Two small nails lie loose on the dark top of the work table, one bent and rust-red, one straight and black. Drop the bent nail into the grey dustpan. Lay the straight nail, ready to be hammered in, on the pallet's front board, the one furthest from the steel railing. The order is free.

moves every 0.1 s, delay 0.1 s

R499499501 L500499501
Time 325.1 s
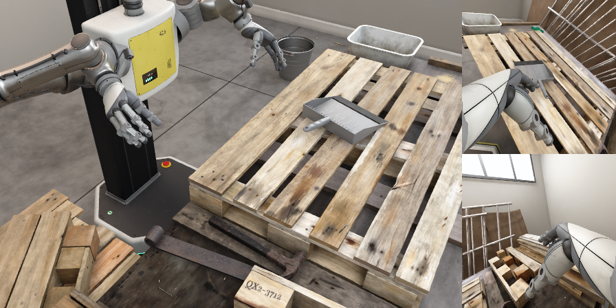C540 R452656465576558471489468406104t509490633i525612635m507613635r489613631e335649479 L530674577515565426419466453104t509510633i525388635m507387635r489387631e550635669

Ri499500500m500498500
Ri497500500m499479498r500489501
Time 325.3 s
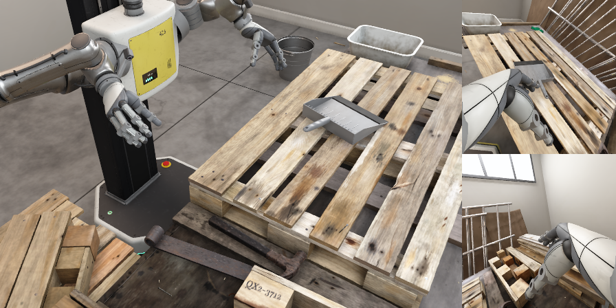C540 R452656465576558471489468406104t509490633i525612635m507612635r489613631e335649479 L531674577515565426419466453104t509510633i525388635m507387635r489387631e550635669

R500499502i494500500m498453484r499455493
Ri493500499m500441458r499437468
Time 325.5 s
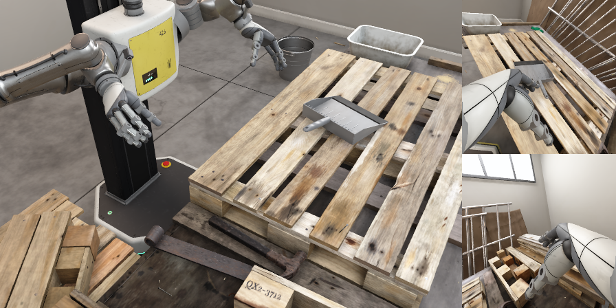C540 R452656465576558471489468406095t509490633i522612635m505590632r488597632e335649479 L531674577515565426419466453104t509510633i525388635m507387635r489387631e550635669

Rm501457454r500445443 L499500502
Rm502481466r501474449
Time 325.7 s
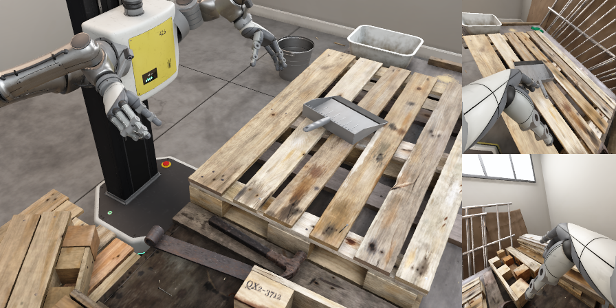C540 R452656465576558471489468406075t509490633i517612634m506551598r488549601e335649479 L531674577515565426419466453104t509510633i525388635m507387635r489387631e550635669

Rm501496486r501494475
Rm500499493r501499493 L500499501
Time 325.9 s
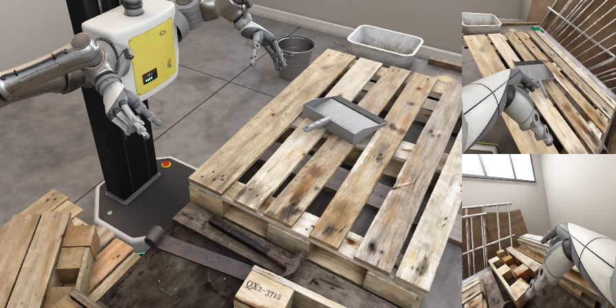C540 R452656465576558471489468406074t509490633i517612634m506547587r488543576e335649479 L530674577515565426419466453104t509510633i525388635m507387635r489387631e550635669

Rm500500495r501500497
hold
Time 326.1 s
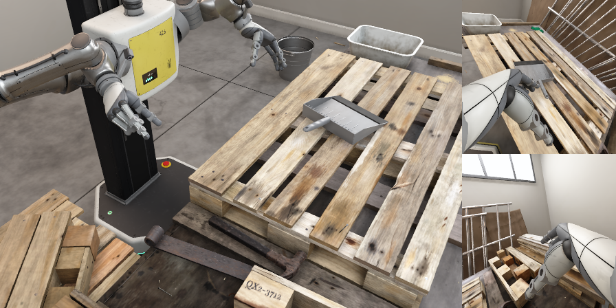C540 R452656465576558471489468406074t509490633i517612634m506547582r489542574e335649479 L531674577515565426419466453104t509510633i525388635m507387635r489387631e550635669

Rr500501498
Re501503498
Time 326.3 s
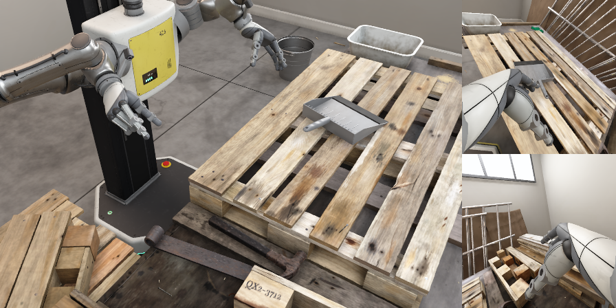C540 R452656465576558471489468406074t509490633i517612634m507547581r490543572e335649479 L531674577515565426419466453104t509510633i525388635m507387635r489387631e550635669

Re504510495
Re505515493
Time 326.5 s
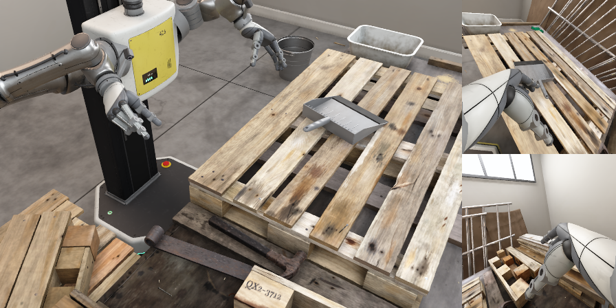C540 R452656465576558471489468406074t509490633i517612634m507547581r489543572e335649479 L531674577515565426419466453104t509510633i525388635m507387635r489387631e550635669

Re506515493
Rt500503501i499497501e506516493
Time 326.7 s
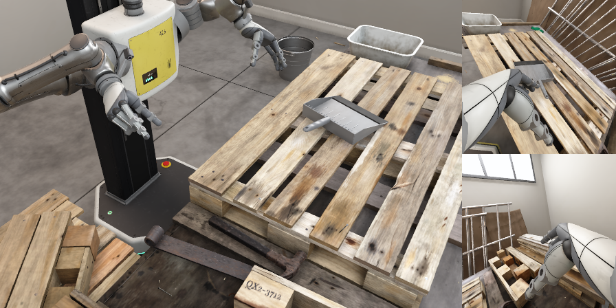C540 R452656465576558471489468406074t509490633i517612634m507547581r489543572e337654477 L531674577515565426419466453104t509510633i525388635m507387635r489387631e550635669

R498506499501501501500t501506501i499490502
R496517496503503502500t501509500i499487501
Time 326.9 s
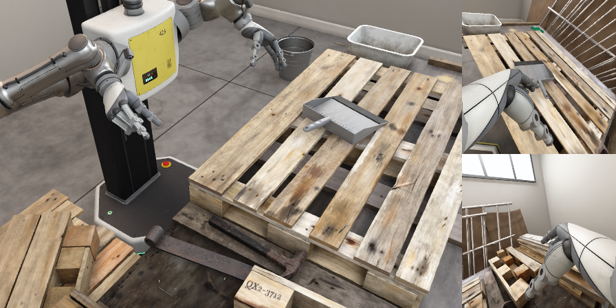C540 R452657465576559471488468406069t509493634i516609635m507547581r489543572e338657476 L531674577515565426419466453104t509510633i525388635m507387635r489387631e550635669

R494529492505506504500t502510500i500487500
R493537488506508505500t501510500i500489498
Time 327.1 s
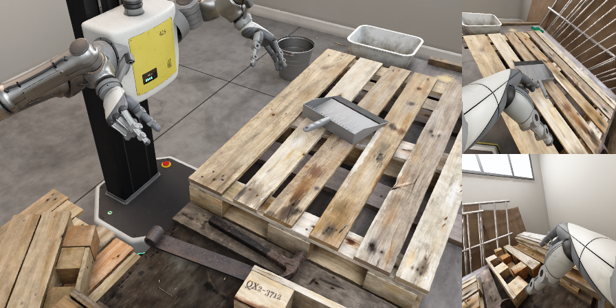C540 R451661464574561471487470405060t510498634i516601636m507547581r489543572e338658476 L531674577515565426419466453104t509510633i525388635m507387635r489387631e550635669

R492544486507509506500t502510498i501490494
R491548485508509506500t502510495i500490492
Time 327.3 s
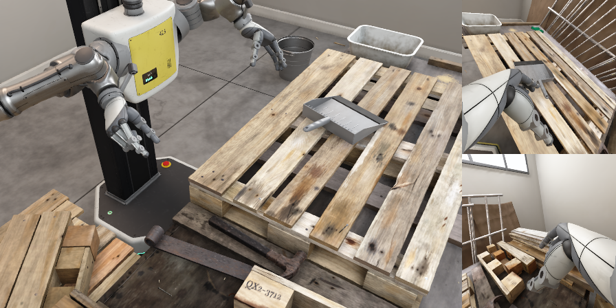C540 R450669461570565469482474405051t511504634i516594634m507547581r489543572e338658476 L531674577515565426419466453104t509510633i525388635m507387635r489387631e550635669

R491548485508509506500t502510491i500490490
R491549484508509507500t502510490i500491494
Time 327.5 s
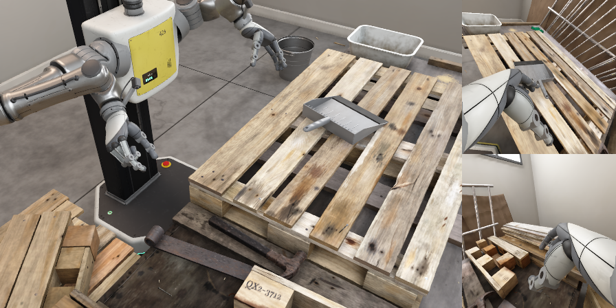C540 R448682457564570469476480405037t513512629i516585627m507547581r489543572e338657476 L531674577515565426419466453104t509510633i525388635m507387635r489387631e550635669

R491548485508509507500t502510493i501490497
R490548485508509507500t502510496i501490499
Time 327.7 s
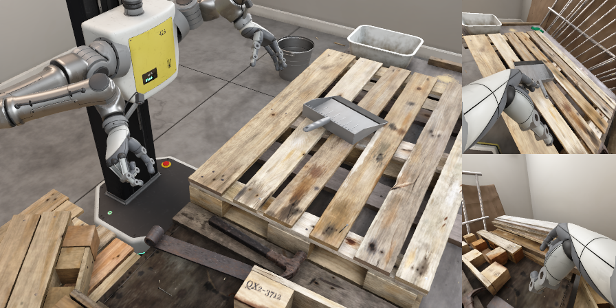C540 R446693453559575469471484406028t514519623i517579624m507547581r489543572e339655475 L531674577516565426419466453104t509510633i525388635m507387635r489387631e550635669

R490548485508509507500t501508499i501489500e511506492
R490548484508509506500i501495500e511526491
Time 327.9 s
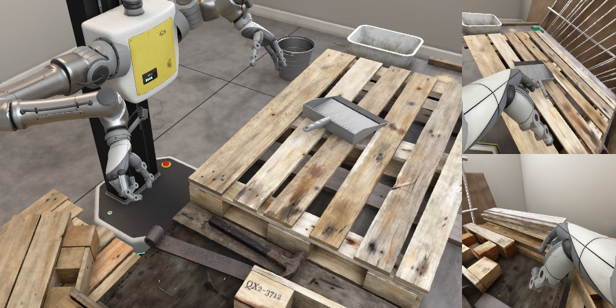C540 R444703450553579470466488407020t515524622i518573624m507547580r489543572e342655474 L531674577515565426419466453104t509510633i525388635m507387635r489387631e550635669

R491549484508509506500t501504500i501495500e509540491
R491549484508509506500t501504500
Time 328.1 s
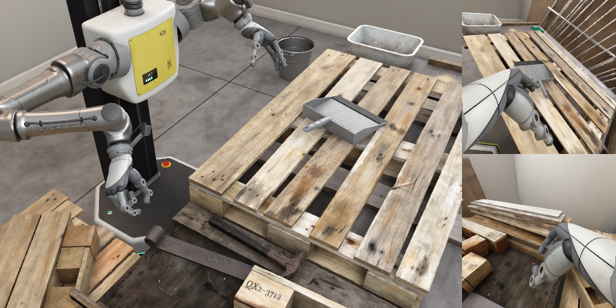C540 R442714446548583471460492409016t516526622i518570624m507547580r489543572e343662472 L531674577516565426419466453104t509510633i525388635m507387635r489387631e550635669

R492550485507508506500t501504500
R495549485506508506500t501504500
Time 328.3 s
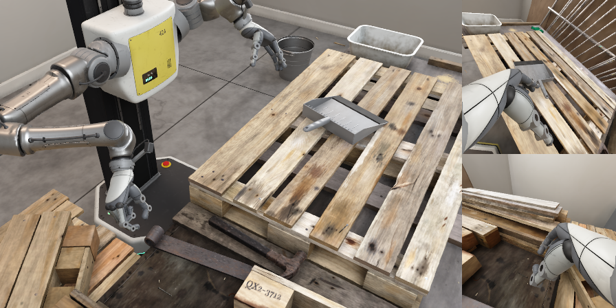C540 R440724443543586473455495411013t516529622i519568624m507547580r489543572e345670472 L530674577515565426419466453104t509510633i525388635m507387635r489387631e550635669

R498550485506507505500t501505500
R502551486506506504500t500503499i500496498r500500499
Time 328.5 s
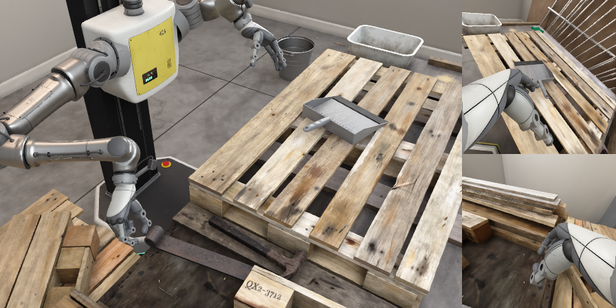C540 R439733440539588475452496413011t516531622i519568624m507547580r489543572e346674471 L531674577516565426419466453104t509510633i525388635m507387635r489387631e550635669

R505548487504505503500t500500501i500499500r500500499e516543501
R508545488503504503500t500501500i500499500e518542502
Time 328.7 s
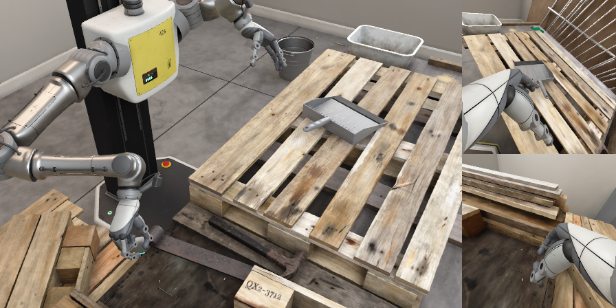C540 R440746437535591477448499415008t517533622i519566623m507547580r489543571e350687471 L531674577515565426419466453104t509510633i525388635m507387635r489387631e550635669

R508537491502503502500t501508498i501493497m500500498r500500498
R508528494501502501500t500502500i499501500m500501500r500500501
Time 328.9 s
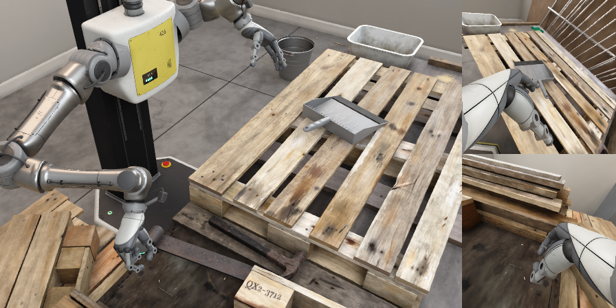C540 R442754434533592478446500416006t517534622i519565623m507547580r489543570e354694472 L531674577515565426419466453104t509510633i525388635m507387635r489387631e550635669

R506517497i499502501r500500501
R503508499m500500501
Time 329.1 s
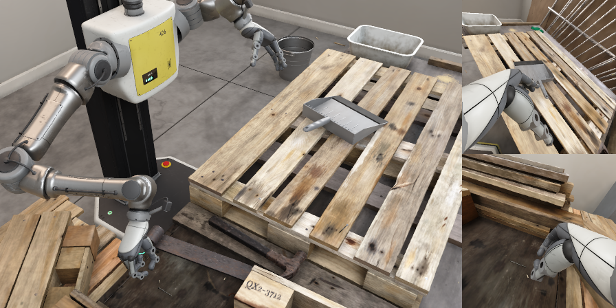C540 R443759433533592479445500416005t517536622i518566623m507547580r489543571e356697472 L531674577515565426419466453104t509510633i525388635m507387635r489387631e550635669

R501502500
Rt500499500
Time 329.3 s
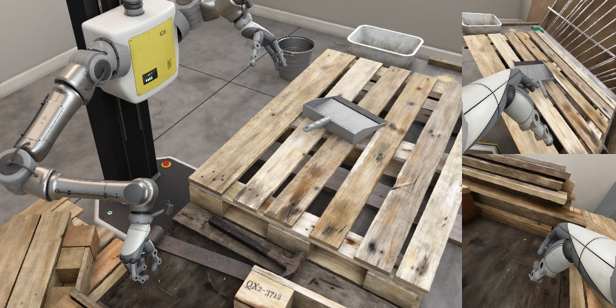C540 R444760433533592478445500416007t517535622i518567624m507547580r489543571e356698472 L531674577515565426419466453104t509510633i525388635m507387635r489387631e550635669

hold
R499498501
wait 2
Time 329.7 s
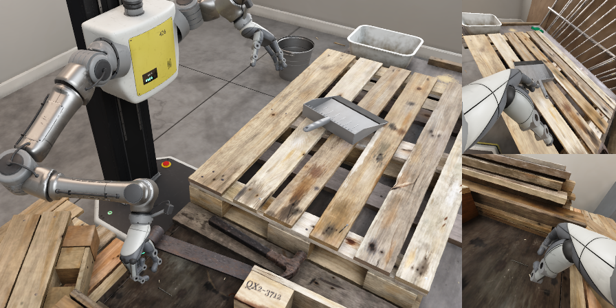C540 R444760433533592478445500416007t517534622i518567624m507547580r489543571e356698472 L531674577515565426419466453104t509510633i525388635m507387635r489387631e550635669

hold
R499497502
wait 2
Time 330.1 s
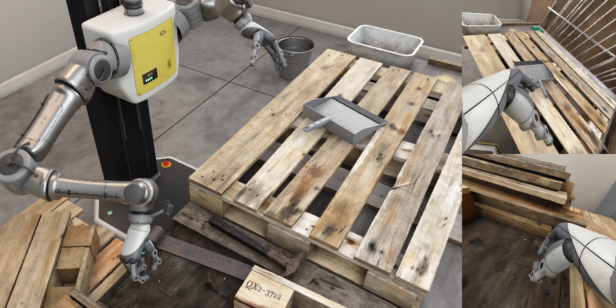C540 R444759433533592478445500416007t517534622i518567624m507547580r489543571e356698472 L531674577515565426419466453104t509510633i525388635m507387635r489387631e550635669

hold
R507504497
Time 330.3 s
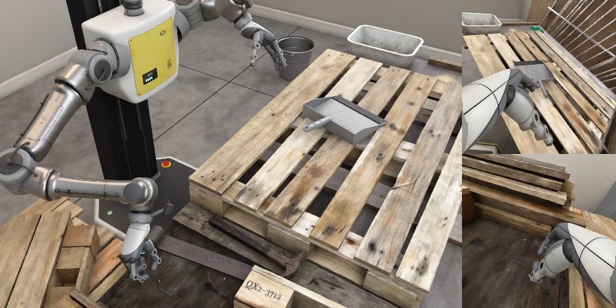C540 R443759433533592478445500416007t517534622i518567624m507547580r489543571e356698472 L531674577515565426419466453104t509510633i525388635m507387635r489387631e550635669

R514510492
R520517489500499500500
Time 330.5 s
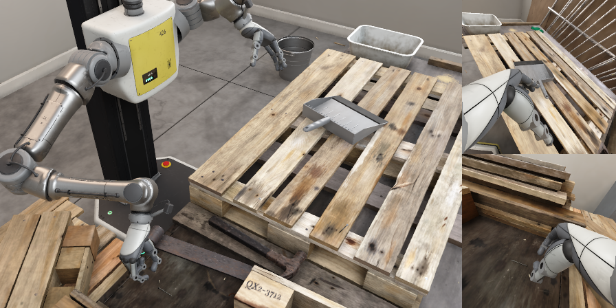C540 R445761432533592478445500417007t517534622i518567624m507547580r489543571e359700472 L530674577516565426419466453104t509510633i525388635m507387635r489387631e550635669

R521520488
R516521491500499500500
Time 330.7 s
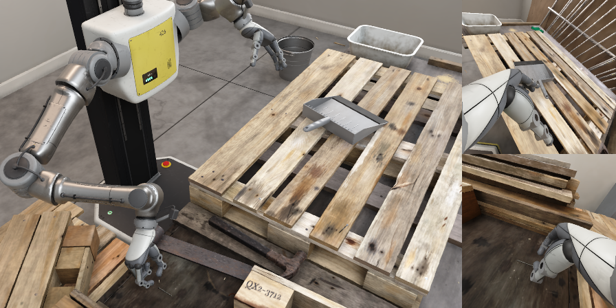C540 R448763430532592479445500416007t517534622i518567624m507547580r489543571e361702472 L531674577515565426419466453104t509510633i525388635m507387635r489387631e550635669

R510518495
R504513498
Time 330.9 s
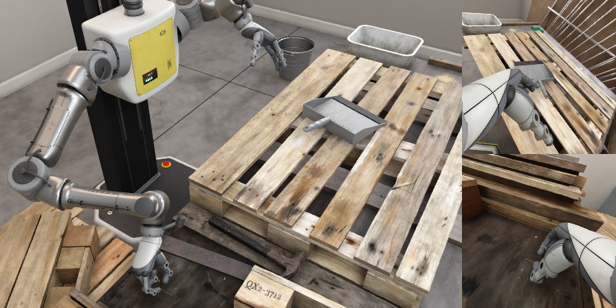C540 R452769428532592479446500416007t517534622i518567624m507547580r489543571e366706472 L531674577515566426419466453104t509510633i525388635m507387635r489387631e550635669

R502508501
R500503501
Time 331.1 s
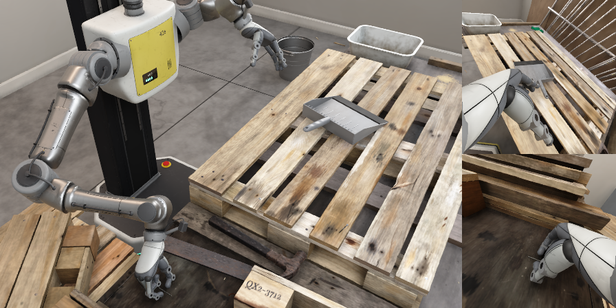C540 R453771427533592479446500416007t517534622i518567623m507547580r489543571e366707472 L531674577515565426419466453104t509510633i525388635m507387635r489387631e550635669

hold
R500503501500499500500
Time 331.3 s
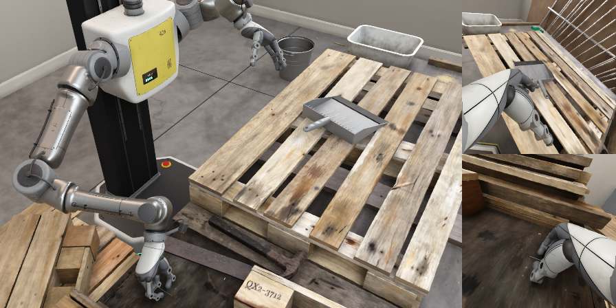C540 R453772427533592479446500416007t517534622i518567623m507547580r489543571e366707472 L530674578515565426419466453104t509510633i525388635m507387635r489387631e550635669

hold
Ri500501501
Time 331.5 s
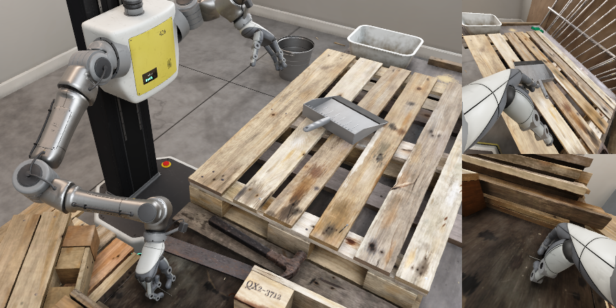C540 R453772427533592479447499415007t517534622i518567623m507547580r489543571e366707472 L531674578515565426419466453104t509510633i525388635m507387635r489387631e550635669

Rt500500501i500499501
R500502501t500504501i500496501
R500501501
R499502501t501504500i501496500
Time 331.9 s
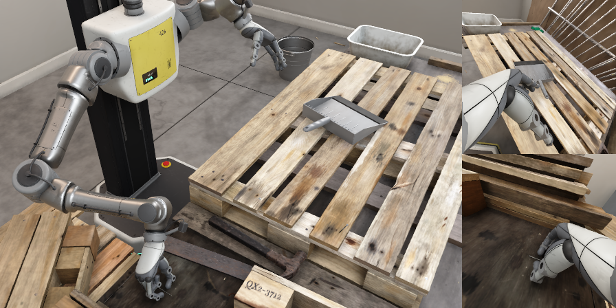C540 R453771427533592479447500415004t517536622i518565624m507547580r489543571e366707472 L531674578515565426419466453104t509510633i525388635m507387635r489387631e550635669

Rt501505500i501495500
hold
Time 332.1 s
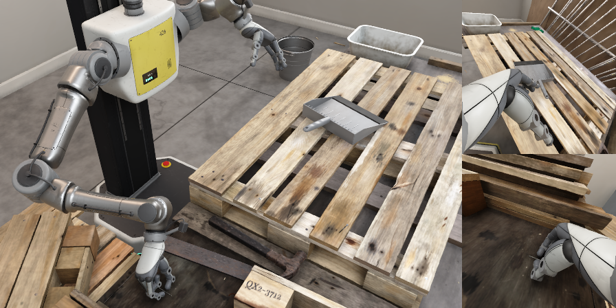C540 R453772427533592479447500415001t518538622i519563623m507547580r489543571e366707472 L531674578515565426419466453104t509510633i525388635m507387635r489387631e550635669

Rt501504501i500496501
Rt501504501i500496501
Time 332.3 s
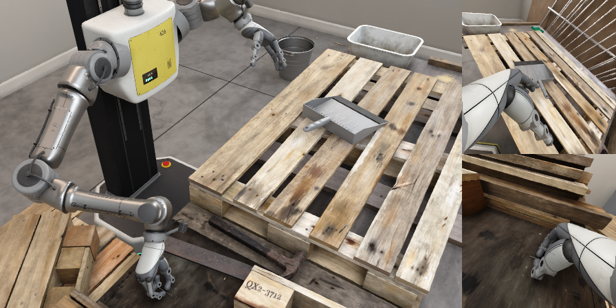C540 R453772427533592479447500415000t518541622i520560623m507547580r489543571e366707472 L531674578515565426419466453104t509510633i525388635m507387635r489387631e550635669

Rt501504500i500496500
Ri500498499
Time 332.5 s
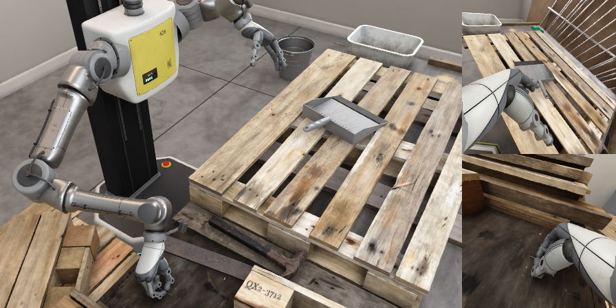C540 R453772427533592479447500415000t518543622i520558624m507547580r489543571e366707472 L531674578515565426419466453104t509510633i525388635m507387635r489387631e550635669

Rt501508497i501492496m500500498r500500498
R500499501t501513494i502487493m500500496r500500497
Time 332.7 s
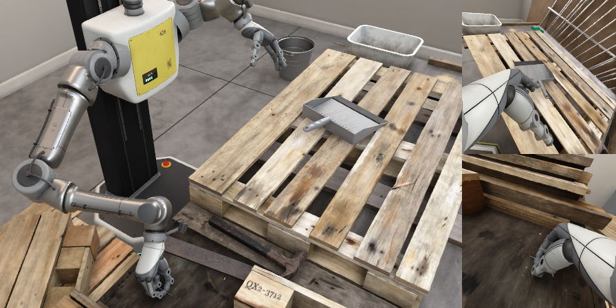C540 R453772427533592479447500415000t519545622i520557623m507547579r489543571e366707472 L531674578515565426419466453104t509510633i525388635m507387635r489387631e550635669

R499495501t502514494i503487493r500500497e500502501
R499490501t501514494m500500497r500500497
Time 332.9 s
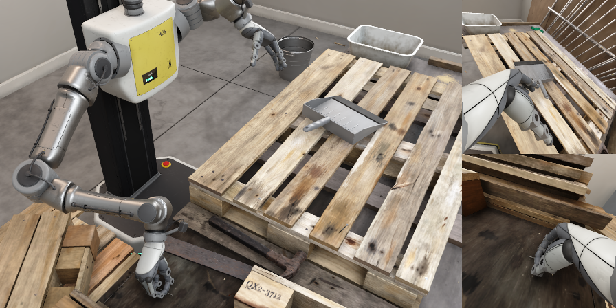C540 R453771427533592479447500415000t519545622i524556624m507547576r489543569e366707472 L531674577515565426419466453104t509510633i525388635m507387635r489387631e550635669

R499486501t501509496i498491494m500500497r500500497
R500482501t501506497i501494497m500500497r500500497
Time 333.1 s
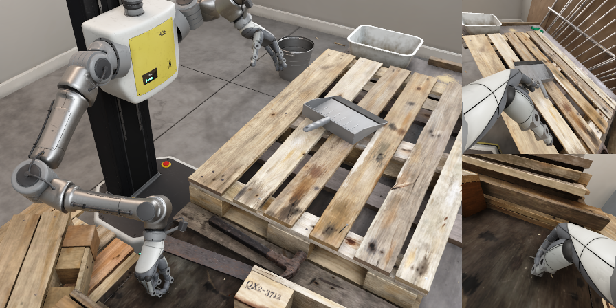C540 R453769427533592479447500415000t519545622i520556623m507547575r489543567e365706472 L531674577515565426419466453104t509510633i525388635m507387635r489387631e550635669

R500481501t501506497m500500497r500501497
R500486501m500500497r500501497
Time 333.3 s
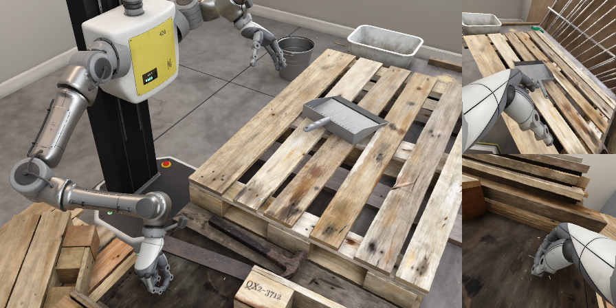C540 R453765428533592479447500415000t519544622i520556623m507547573r489544565e365704471 L531674577515565426419466453104t509510633i525388635m507387635r489387631e550635669

Ri501495497m500500497r500501497
hold
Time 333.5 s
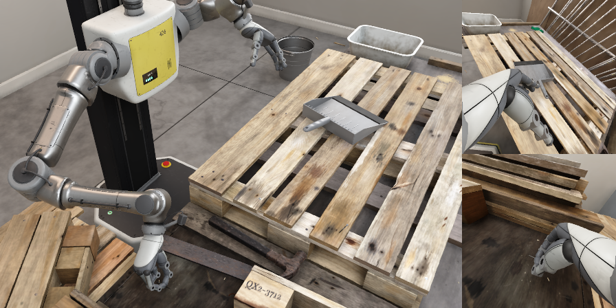C540 R453764428533592479447500415000t519544622i520556623m507547571r489544563e365703471 L531674577515565426419466453104t509510633i525388635m507387635r489387631e550635669

Rm500501497r500501498
R500497502
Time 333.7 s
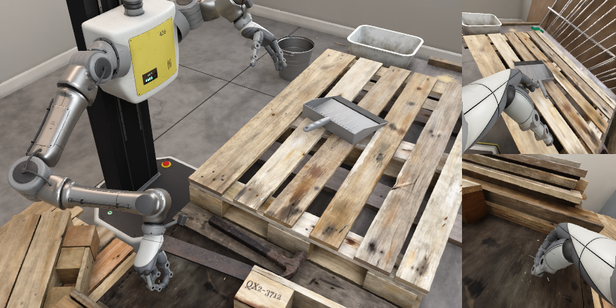C540 R453764428533592479447500415000t519544622i520556623m507547570r489545562e365703471 L531674577515565426419466453104t509510633i525388635m507387635r489387631e550635669

R502490507500499500500
R504480513500497500500i501495498m500501499r500501499
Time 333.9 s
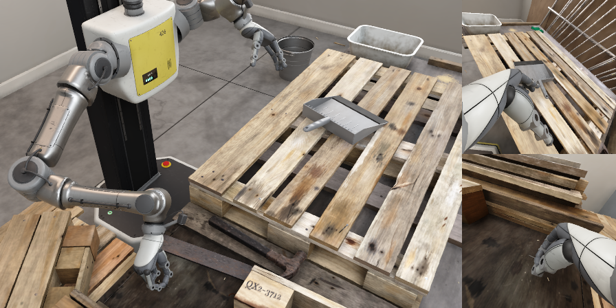C540 R454763428533592479447500415000t519544622i520556623m507548568r489545561e365703471 L531674577515565426419466453104t509510633i525388635m507387635r489387631e550635669

R507469521500496500500
R509462527500494500500t501507497i501495497r500501499
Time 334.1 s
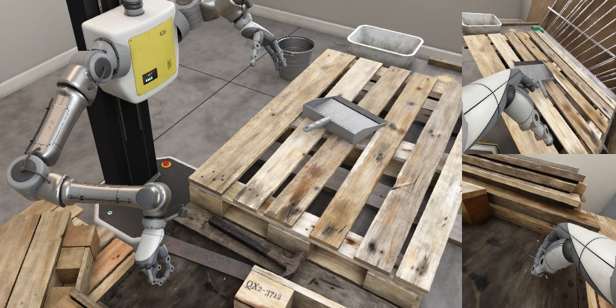C540 R455757432534592480450500414000t519544622i520556623m507548568r489546561e365700470 L531674577515565426419466453104t509510633i525388635m507387635r489387631e550635669

R511460532500493501500t501509496i501493496e505489494
R513461536501493501500t501510495i501492495e510484491
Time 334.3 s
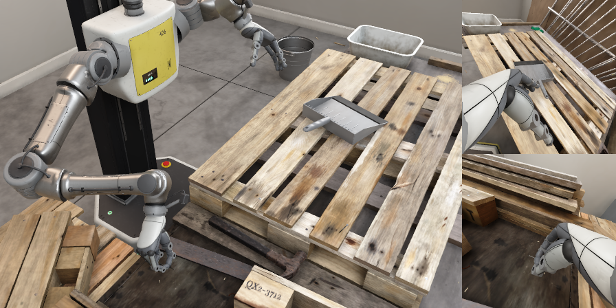C540 R457749439534592482454499411000t519545622i520556623m507549568r489546560e365697469 L531674577515565426419466453104t509510633i525388635m507387635r489387631e550635669

R515463539501493501500t502512495i502490495e515479488
R516466542500492501500t502513494i502489494e520472486
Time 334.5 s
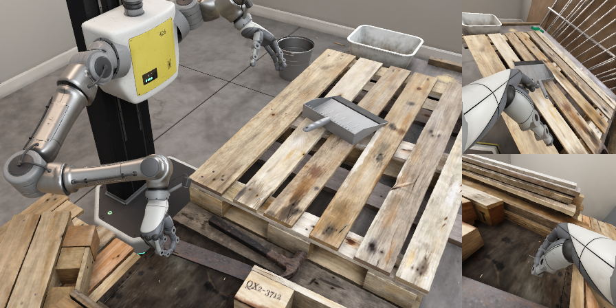C540 R460741446535592484458500409000t519545622i520556623m507549568r489547560e368693466 L531674577516565426419466453104t509510633i525388635m507387635r489387631e550635669

R518470545500492501500t502515493i503488493e526470485
R519474546501492501500t502515493e532470486
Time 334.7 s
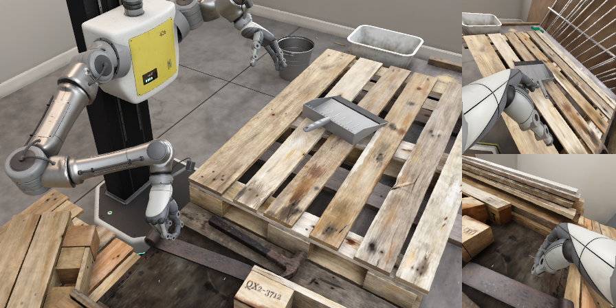C540 R462737453535592484462499407000t519545623i520556623m507549568r489547560e370690465 L531674577516565426419466453104t509510633i525388635m507387635r489387631e550635669

R520479548501492501500t502515493e538474488
R520483549501492501500t502514493e541479490
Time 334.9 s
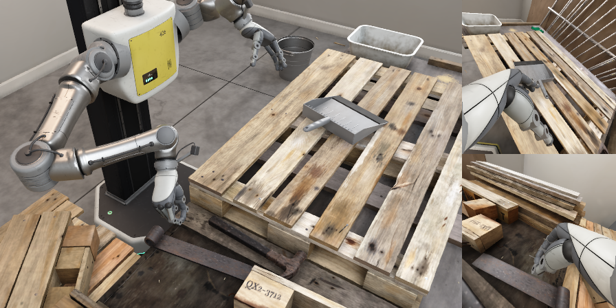C540 R467731465535593487468499405000t519545623i520556623m507549568r489547560e380681461 L531674577516565426419466453104t509510633i525388635m507387635r489387631e550635669

R521487551501492501500e547482492
R522491551501492501500t502515493e553483495
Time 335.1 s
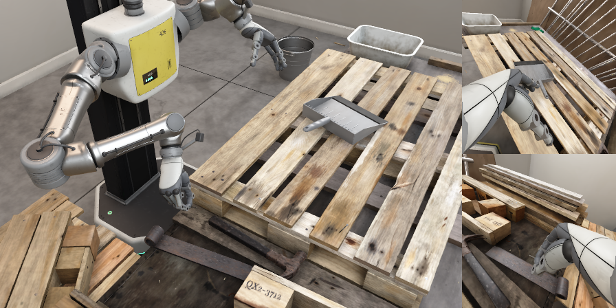C540 R471729475535593489474499404000t519545623i520556623m507549568r489547560e389678459 L531674577516566426419466453104t509510633i525388635m507387635r489387631e550635669

R523494552501492501500e558484498
R523496552501492501500e561484502
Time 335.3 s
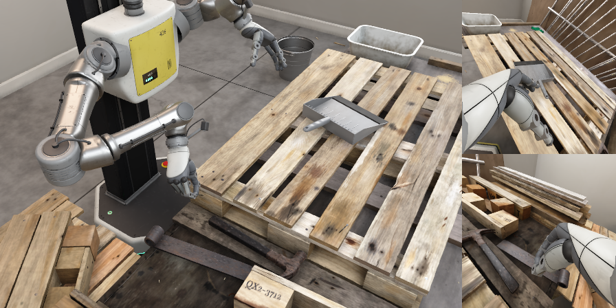C540 R476727485536593491479499402000t519545623i520556623m507549568r489547560e400675459 L531674577516566426419466453104t509510633i525388635m507387635r489387631e550635669

R522497552501493501500t502514493e564482506
R522497551501493501500e565482512
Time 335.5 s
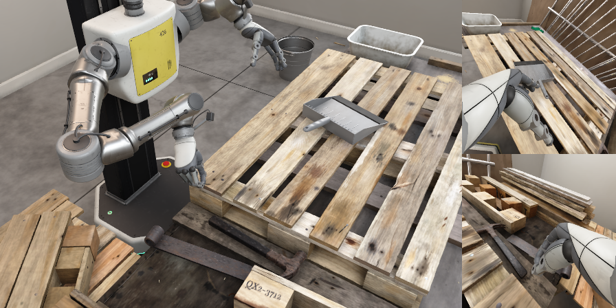C540 R481727496536593493484499401000t519545623i520556623m507549568r489547560e413671460 L531674577516565426419466453104t509510633i525388635m507387635r489387631e550635669

R522499551501492501500e565479517
R522501551501492501500t502514493e565478523
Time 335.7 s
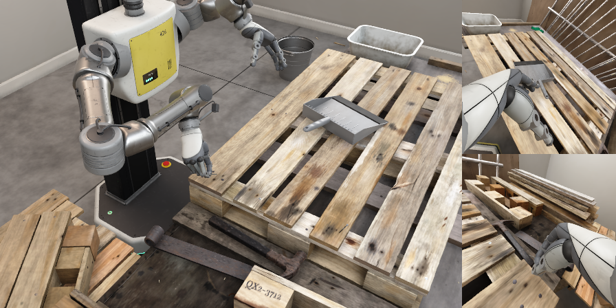C540 R485727506535593495489499401000t519545623i520556623m507549568r489547560e427667464 L531674578516565426419466453104t509510633i525388635m507387635r489387631e550635669

R522506550501493501500t501513494i502489494e565478528
R522511548501493501500t502515493i503488493e561480533
